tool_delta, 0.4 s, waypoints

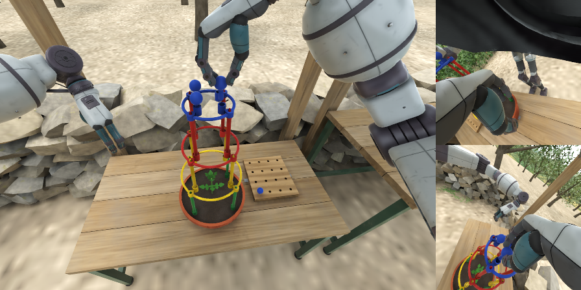R 9 188 407, 0 100 0, -97 0 25, 19, tips 21 40 153, 33 78 155, 8 79 154. L -368 426 429, 1 100 -2, -77 2 64, 56, tips 22 -19 153, 33 -96 154, 9 -96 154. Head 3 46. Camera 909, 0 72 70, 100 0 0

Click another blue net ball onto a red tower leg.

R501498513500500500485t504531488i498484495m500484493 L500500500500500500499t500500500i500500500m500500500
